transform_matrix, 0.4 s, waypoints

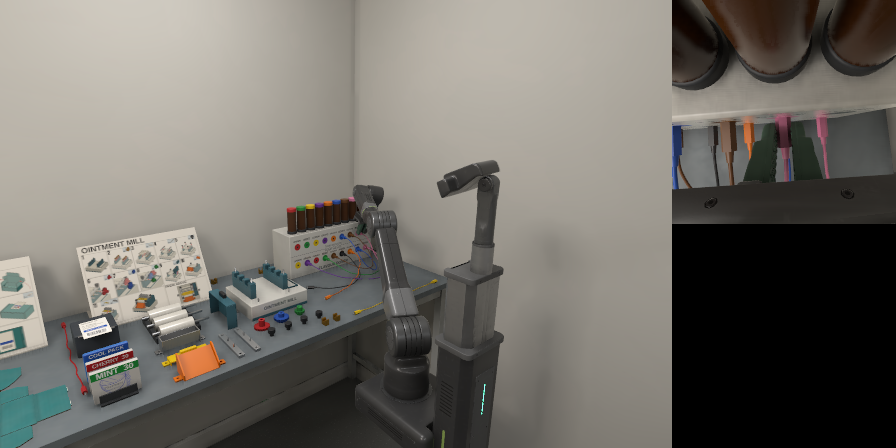R 750 -390 155, 44 0 -90, 2 -100 1, 12. Base. Camera -720 867 732, 77 -58 -27, -60 -80 -1
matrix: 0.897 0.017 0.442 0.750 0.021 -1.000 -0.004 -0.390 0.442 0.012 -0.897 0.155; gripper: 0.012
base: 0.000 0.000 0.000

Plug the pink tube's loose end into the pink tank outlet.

matrix: 0.899 0.021 0.437 0.748 0.023 -1.000 0.001 -0.390 0.437 0.009 -0.899 0.154; gripper: 0.024
